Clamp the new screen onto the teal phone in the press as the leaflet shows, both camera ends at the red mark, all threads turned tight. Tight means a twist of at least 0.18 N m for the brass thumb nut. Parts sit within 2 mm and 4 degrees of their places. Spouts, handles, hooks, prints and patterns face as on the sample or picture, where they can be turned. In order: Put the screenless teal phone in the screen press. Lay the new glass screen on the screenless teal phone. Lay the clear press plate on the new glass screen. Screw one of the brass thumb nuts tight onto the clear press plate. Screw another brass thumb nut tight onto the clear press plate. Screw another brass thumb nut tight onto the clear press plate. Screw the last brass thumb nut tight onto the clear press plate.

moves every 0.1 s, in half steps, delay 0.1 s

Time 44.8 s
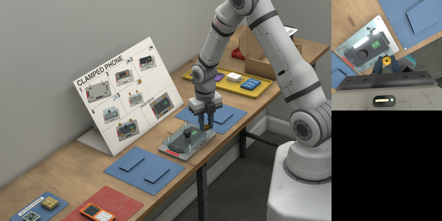C532 R517775665500600501591499542023e548638627

R500510500
R500510500
R500510500
R502510500
R502508500
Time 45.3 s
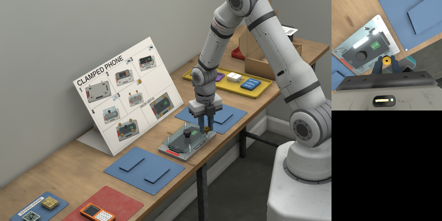C532 R517778665500600501591500542023e547640628

R500506500
R500504500
hold
hold
R500504500500526502500
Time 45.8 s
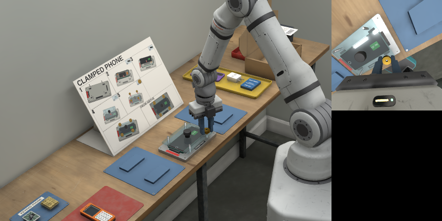C532 R517779665500600501591500542023e546641629

R500504500500556502500
R500504500500590500500
R500504500500612500500
R500504500500624500500
R500504500500626500500
